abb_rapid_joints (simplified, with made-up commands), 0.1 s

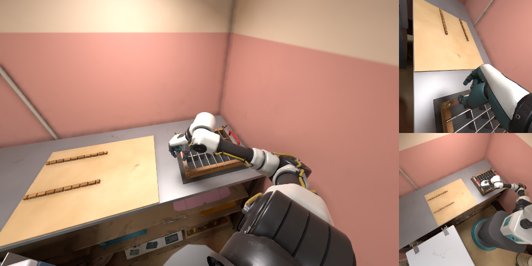R joints 1 60 133 56 -74 17, 416 -307 146, 0 0 -100, 93 36 0, 17, tips 15 25 125, 15 69 126, 6 44 74, -10 40 66, -22 39 60. Torso joints 358. Base. Head -45 38. Camera 64 -62 630, 53 -56 -63, -71 -70 2
MoveAbsJ [1.0,59.7,132.5,55.8,-73.8,16.9], v10, fine, tool0;
g_MoveTo 16.8;
Set_thumb [14.8,24.5,124.7];
Set_index [15.4,69.0,125.6];
Set_middle [6.1,43.6,74.0];
Set_ring [-10.0,40.5,65.7];
Set_little [-21.6,39.1,59.8];
Set_torso [357.5];
Set_base [0.0,0.0,0.0];
Set_head [-45.5,38.1];

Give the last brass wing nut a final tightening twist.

MoveAbsJ [1.5,59.0,132.7,55.5,-74.7,16.8], v150, fine, tool0;
g_MoveTo 16.5;
Set_thumb [14.3,24.6,124.7];
Set_index [14.5,68.3,125.5];
Set_middle [6.1,43.5,74.0];
Set_ring [-10.3,39.9,65.5];
Set_little [-21.1,38.9,59.8];
Set_base [-1.3,-30.0,5.8];
